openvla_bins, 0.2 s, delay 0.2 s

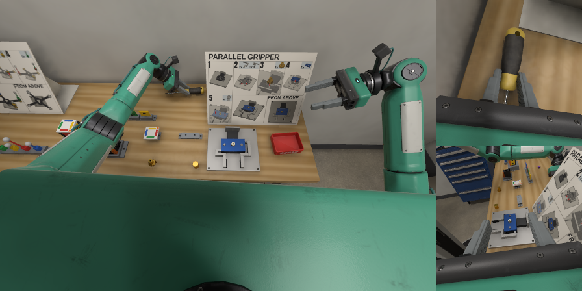R 282 -145 510, -94 18 30, -2 -89 46, 60. L -159 -281 872, 64 31 70, 5 89 -45, 26. Base. Head 4 63. Camera 677, 0 -45 -89

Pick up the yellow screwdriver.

128 128 128 128 128 128 140 121 136 100 128 131 127 0 128 128 128 128 128
